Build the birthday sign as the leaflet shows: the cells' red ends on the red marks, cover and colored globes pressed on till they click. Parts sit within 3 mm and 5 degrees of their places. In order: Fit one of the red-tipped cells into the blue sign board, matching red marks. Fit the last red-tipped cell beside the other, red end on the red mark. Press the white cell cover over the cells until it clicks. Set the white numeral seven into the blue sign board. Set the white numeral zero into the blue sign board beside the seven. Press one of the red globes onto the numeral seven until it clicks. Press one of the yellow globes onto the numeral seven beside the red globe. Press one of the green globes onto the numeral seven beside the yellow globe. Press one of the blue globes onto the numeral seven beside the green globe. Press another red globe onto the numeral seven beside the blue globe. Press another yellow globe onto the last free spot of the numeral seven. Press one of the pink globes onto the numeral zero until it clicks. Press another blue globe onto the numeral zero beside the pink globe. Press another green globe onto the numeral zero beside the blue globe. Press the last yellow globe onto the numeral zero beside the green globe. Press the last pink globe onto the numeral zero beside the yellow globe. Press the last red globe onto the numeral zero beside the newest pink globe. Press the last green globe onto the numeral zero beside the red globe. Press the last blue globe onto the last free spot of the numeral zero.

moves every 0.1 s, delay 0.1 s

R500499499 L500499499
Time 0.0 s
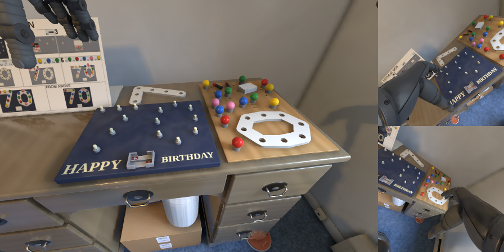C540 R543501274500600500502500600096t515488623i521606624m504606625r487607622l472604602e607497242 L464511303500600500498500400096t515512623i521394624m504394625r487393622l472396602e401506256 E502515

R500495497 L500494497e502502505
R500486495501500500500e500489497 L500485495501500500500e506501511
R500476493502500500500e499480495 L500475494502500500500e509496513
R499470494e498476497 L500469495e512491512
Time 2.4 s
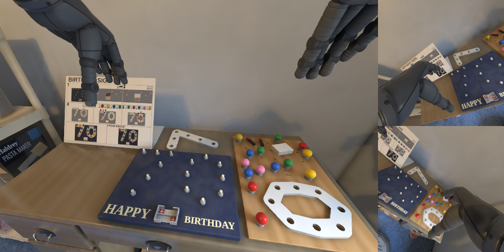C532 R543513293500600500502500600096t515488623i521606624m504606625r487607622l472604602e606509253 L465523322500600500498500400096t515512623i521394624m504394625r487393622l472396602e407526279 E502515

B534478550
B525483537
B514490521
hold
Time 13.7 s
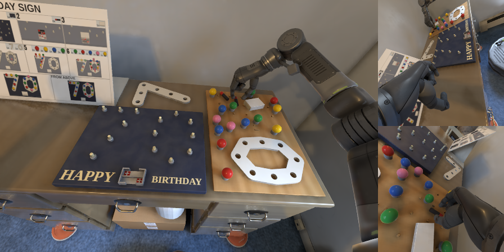C549 R557592372500600500400500505013t515527624i515567626m506543574r490540566l479539560e602555302 L396564304501600500413500451031t516485607i516421607m506456574r490460566l478461559e375552227 E485533

R500507500500502500500t500501500i500498500m500500501r499500500l500501500
R501509499t500507499i500495499m501500500r500500499l500500499
R501511499t502520493i503482493m500500497r500500498l500500498
R501511499t500501500i500499500m500501500r500500501l500499500
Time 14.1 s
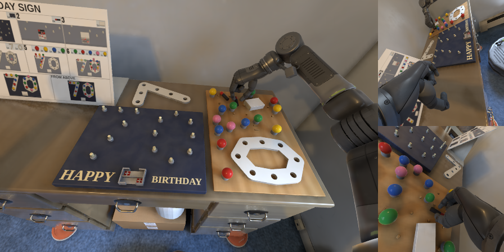C549 R557595373500600500400500507006t515532623i516561625m506543574r490540566l479539559e602557301 L396564304501600500413500451031t516485607i516421607m506456574r490460566l478461559e375552227 E485533

R500506499t499492503i498509503m500500501r500500501l500500501
Rt499489503i498511503m500500502
Rt499492502i498508502
Ri499504501
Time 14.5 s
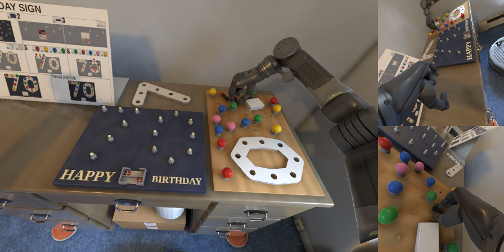C549 R557598373500600500400500507006t515532624i515562625m506544574r490540566l478539559e602558301 L396564304501600500413500451031t516485607i516421607m506456574r490460566l478461559e375552228 E485533

hold
Rt500506500i501496500
Ri501495500
Rt500507500i501494500
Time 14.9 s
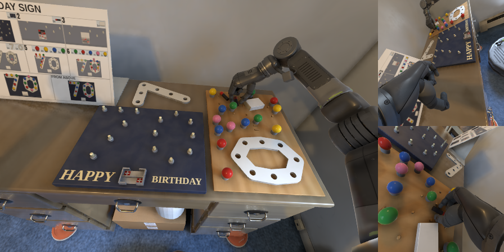C549 R557597373500600500400500507008t515530625i515563626m506544574r490540566l478539559e602558301 L396564304501600500413500451031t516485607i516421607m506456574r490460566l478461559e375552228 E485533

Rt500508499i500494500
Rt500508499i500494500
Rt501507498i501495498
R500502499t502512496i502490496m500500498r500500498l501500498
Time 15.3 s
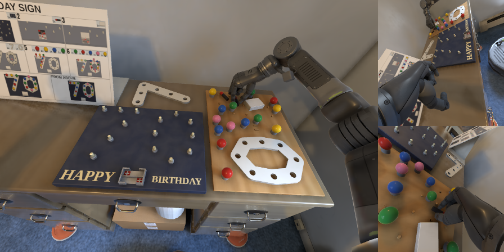C549 R557597373500600500400500507003t515533626i516558627m506544574r490540566l478539559e602558301 L396564304501600500413500451031t516485607i516421607m506456574r490460566l478461559e375552228 E485533

Rt502518493i503485493m500500497r500500497
Rt502519493m500500497r500500497l501501497
Ri502485494m500500497r500500497
Rm500500497r500500497l501500498
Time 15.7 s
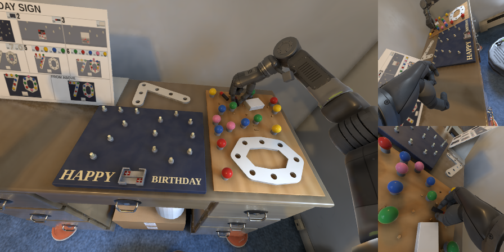C549 R557598373500600500400500507001t515534625i517557625m506544571r490540563l479540557e602558301 L396564304501600500413500451031t516485607i516421607m506456574r490460566l478461559e375552228 E485533

Rm500500497r500500497l500500498
Rm500500497r500500497l500500498
hold
R500497499m500500497r500501497l500501498
R500489499
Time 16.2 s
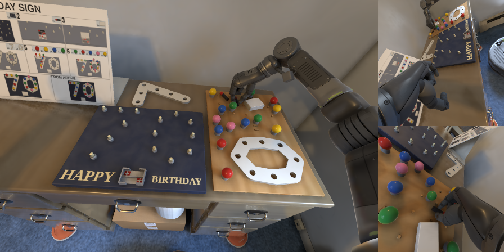C549 R557598373500600500400500507001t515534625i516557625m506544567r490540559l479540554e602558301 L396564304501600500413500451031t516485607i516421607m506456574r490460566l478461559e375552228 E485533

R496476495501502501500m500500497l500501498
R490465488501506501500
R481466478502511501500t502518494m500501498r499501499l500501499e520489487
R470479469502515501500e526494481
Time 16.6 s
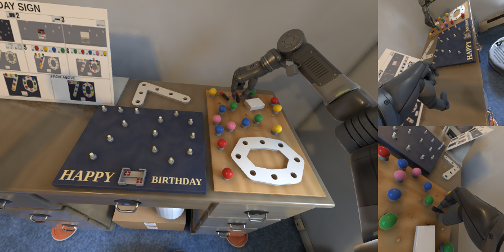C549 R556590371500600500401500511001t515534625i516557625m507544564r490541557l478541552e605556300 L396564304501600500413500451031t516485607i516421607m506456574r490460566l478461559e375552227 E485533

R462491461502519502500e528498478
R458499455502522503500r500502499
R456498453502523504500
R454498451502523504500
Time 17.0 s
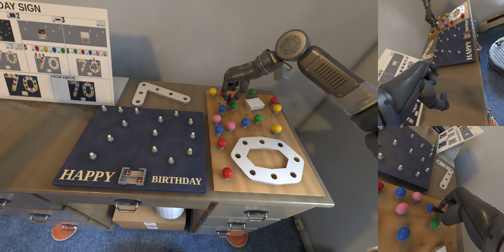C549 R542585357499600504406497535002t515534625i516557625m507545563r490542556l478542551e616554292 L396564304501600500413500451031t516485607i516421607m506456574r490460566l478461559e375552227 E485533

R453499451502523503500
R453499452502523503500
R453499453503524503500
R454499453503524503500
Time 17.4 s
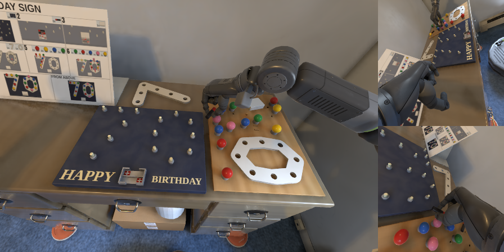C549 R523585338497600508422492563002t515534625i516557625m507545563r490543556l478542551e616553291 L396564304501600500413500451031t516485607i516421607m506456574r490460566l478461559e375552228 E485533

R454499453502524503500e451495536
R454498453502524503500
R454498453503524503500
R454499452503524503500e404486532
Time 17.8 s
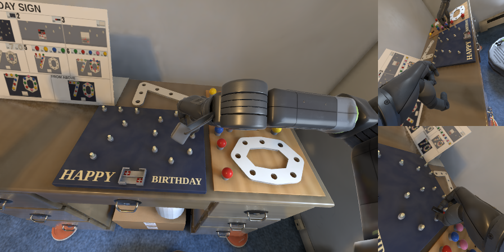C549 R505585319497599513447487584002t515534625i516557625m507545563r490543556l478542551e598551304 L396564304501600500413500451031t516485607i516421607m506456574r490460566l478461559e375552228 E485533

R454499453502524503500e397467519
R454499453502524502500e394451504
R457500456502523501500e399450488
R463503461502520501500e415460479
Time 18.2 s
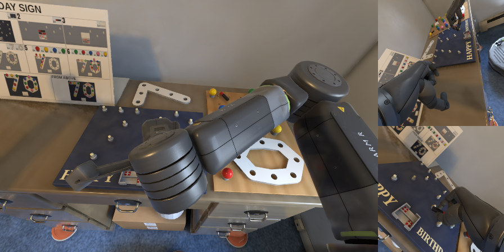C549 R487585300497598518478482596002t515534625i516557625m507545563r490543556l478542551e558540312 L396565304501600500413500451031t516485607i516421607m506456574r490460566l478461559e375552228 E485533

R472506469502516502500e436473477
R485510482501509502500e463487484
R495511492500504501500e483495492 L502498500500500501500
R500508498
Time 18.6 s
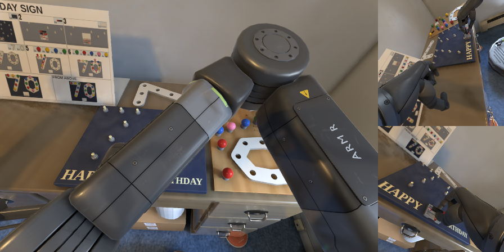C548 R475588288500598522500478598002t515534625i516557625m507545563r490543556l478542551e532528305 L396565304501600500413501451031t516485607i516421607m506456574r490460566l478461559e376552228 E485533

hold
R500500499
R500499499
hold
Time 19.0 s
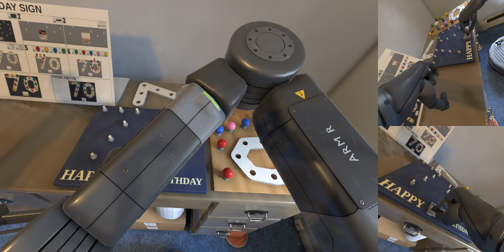C549 R475590288500598521501479598002t515534625i516557625m507545563r490543556l478542551e530528304 L396564304500600500413500451031t516485607i516421607m506456574r490460566l478461559e376552228 E485533

hold
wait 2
R502499500
hold
hold
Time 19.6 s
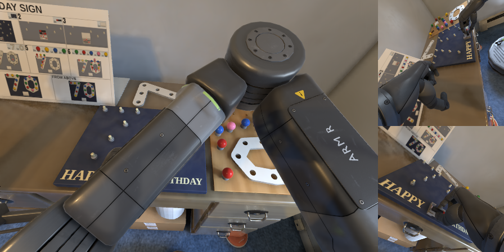C549 R475590288500598521501479598002t515534625i516557625m507545563r490543556l478542551e530528304 L396564304500600500413500451031t516485607i516421607m506456574r490460566l478461559e376552228 E485533

hold
R502500499500502501500
R502502500500504502500
R502504500500504502500
R502506499500503502500
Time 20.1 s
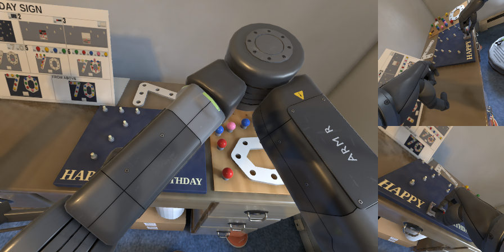C549 R475590288500598521504479598002t515534625i516557625m507545563r490543556l478542551e530529304 L396564304500600500413500451031t516485607i516421607m506456574r490460566l478461559e376552228 E485533

R502507499
R502507499
hold
R501501500
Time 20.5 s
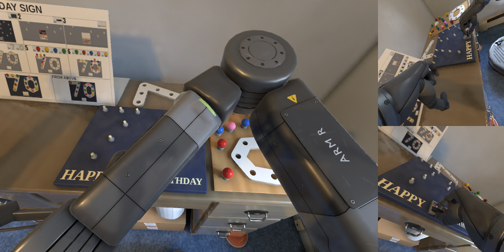C549 R475593288498598521507479598002t515534625i516557625m507545563r490543556l478542551e529531304 L396564304500600500413500451031t516485607i516421607m506456574r490460566l478461559e376552228 E485533

hold
hold
Rt501509498i501492498
Rt501500500i500499500
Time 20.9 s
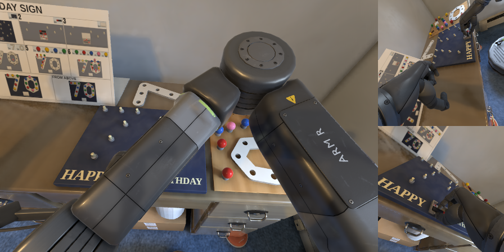C548 R475594288498598521506479598002t515534625i516558625m507545563r490543556l478542551e529531305 L396564304500600500413500451031t516485607i516421607m506456574r490460566l478461559e376552228 E485533

Rt500499500i500501500
Rt500498500i500501500
Rt500497500i500502499
Rt500496500i500502499
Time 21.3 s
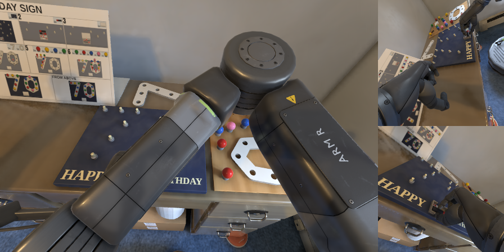C549 R475594288498598521507479598004t515533624i516560626m507545563r490543556l478542551e529531304 L396565304500600500413500451031t516485607i516421607m506456574r490460566l478461559e376552228 E485533

Rt500491500i499508499m500498503r500498504l501498502
Rt500491500i499506500m500499504l500499503
Rt500490501m500499508r500498507l501498506
Rt500491501r500500504l500500504
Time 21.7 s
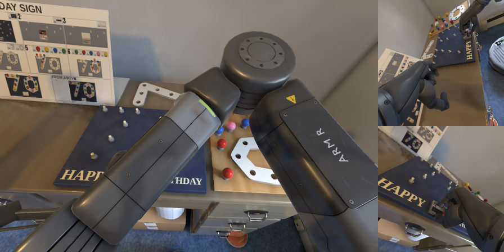C549 R475594288498598521507479598010t515530623i515566625m507544566r490541559l478541554e529531304 L396564304500600500413500451031t516485607i516421607m506456574r490460566l478461559e376552228 E485533

Rm500501504r500500504l500500502
R501500498t500492501m500500502l500500502
R502495499t500492501m500500502r500500502
R503487500500501500500t500492502r500500502
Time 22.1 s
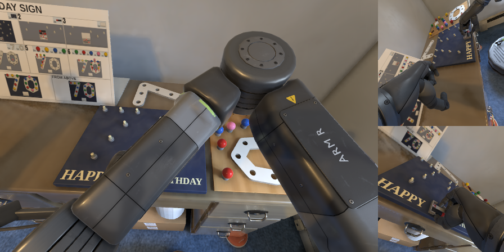C549 R475593288498598521507479598014t515527624i515567625m507543572r490541564l478540558e529531304 L396564304500600500413500451031t516485607i516421607m506456574r490460566l478461559e376552228 E485533

R510479509500504500500t500500501m499500502l500500501e515485502
R521478523499508501500t500505500r500499501e531471502
R532484538498512501500e543460499
R539491549497515501500l501499501e551461497
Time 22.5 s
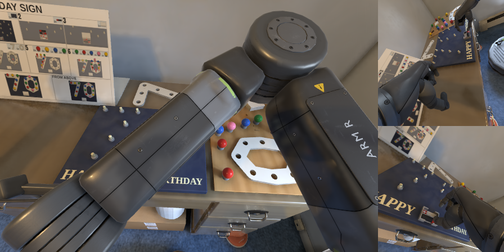C549 R481587294499598520514480597016t515524625i515567625m506543574r490540566l478540559e536525305 L396564304500600500413500451031t516485607i516421607m506456574r490460566l478461559e376552228 E485533

R543496554496517502500e552475498
R543499554496517502500t500501500e547486498
R543498556497517502500e544495499
R543498556497517501500e542503501
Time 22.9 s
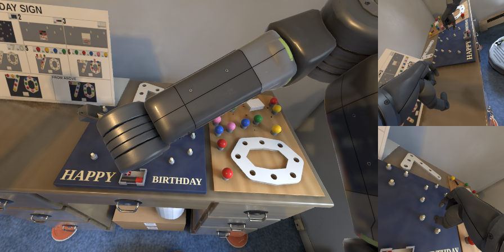C549 R497586316501599514536486592014t515526625i515567625m506543574r490540566l479539560e556514304 L396565304500600500413500451031t516485607i516421607m506456574r490460566l478461559e375552228 E485533

R544498555497517501500e539509502
R544499555497517501500e534510501
R544499555498517502500e528512501
R543500555498516502500e522512501
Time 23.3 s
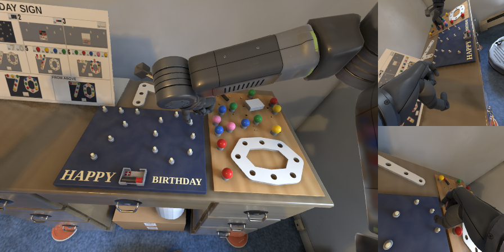C549 R514585339502600509557492582014t515526625i515567625m506543574r490540566l479539560e572516304 L396564304500600500413500451031t516485607i516421607m506456574r490460566l478461559e375552228 E485533

R543499555498516501500e516515503
R543499555497517501500
R543499555497517501500
R544499554497517501500
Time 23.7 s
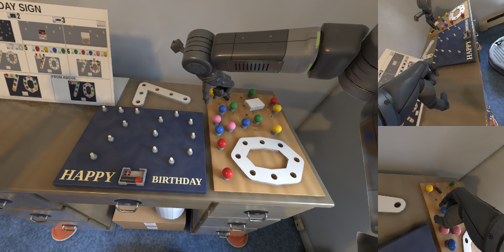C549 R530585361501600504575497566014t515526625i515567625m506543574r490540566l479539560e579521305 L396564304500600500413500451031t516485607i516421607m506456574r490460566l478461559e375552228 E485533

R540502549498515501500
R533508541499513501500
R521513528500508501500
R510515513500504500500 L501499499
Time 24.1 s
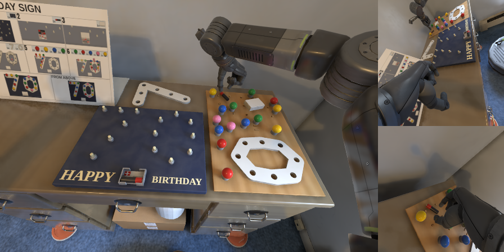C549 R545587380500600500587500550013t515526625i515567625m506543574r490540566l479539560e577528308 L396564304500600500413500451031t516485607i516421607m506456574r490460566l478461559e375552227 E485533

R502512503
R499507499501500500500
R499503499e496500501
hold
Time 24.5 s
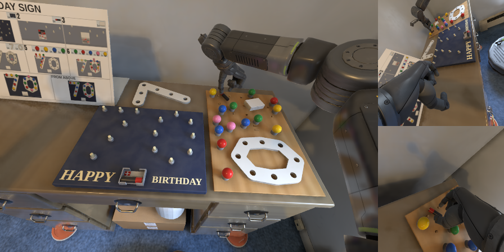C549 R546592382500600500587500548013t515526625i515567625m506543574r490540566l479539560e576532309 L396564304500600500413500451031t516485607i516421607m506456574r490460566l478461559e375552227 E485533

hold
hold
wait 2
R500506499500501500500t500506500i500496500
R500512500
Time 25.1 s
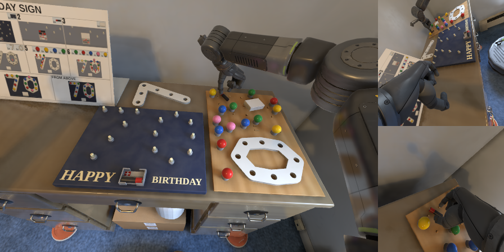C549 R546592382500600500587500549013t515526625i515567625m506543574r490540566l479539560e575531309 L396565304500600500413500451031t516485607i516421607m506456574r490460566l478461559e375552227 E485533

R500515500500501500500t500505500i500496500
R501511500t500505500i501496500
R501506499t500505500i501496500
Rt499505500i500496500
